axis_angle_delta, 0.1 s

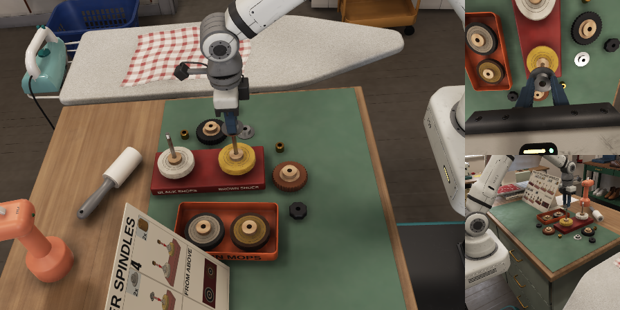R 640 42 192, 0 -1 -100, 1 -100 1, 27. Base. Camera 542 739 903, 10 -64 -76, -99 -3 -10

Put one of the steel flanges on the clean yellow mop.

position: 0.0 -0.1 -3.2; gripper: 0.0
base: 0.0 0.0 0.0
